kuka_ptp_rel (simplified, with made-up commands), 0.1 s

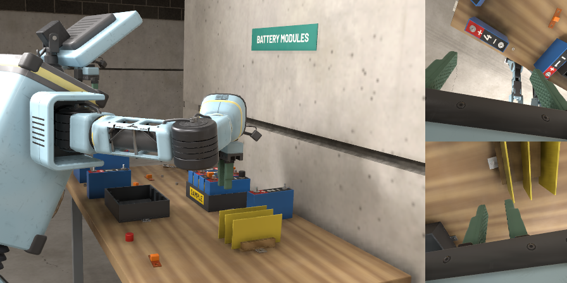R joints 116 76 -79 116 94 -99 56, 424 -400 153, -1 0 -100, -29 -96 1, 27. L joints 145 67 -86 104 -71 116 -138, 426 384 321, 0 0 -100, 0 -100 0, 110. Torso joints 400. Base. Camera -476 -1334 495, 66 73 -17, 74 -67 3

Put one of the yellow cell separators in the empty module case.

R: GRIP(20.5)
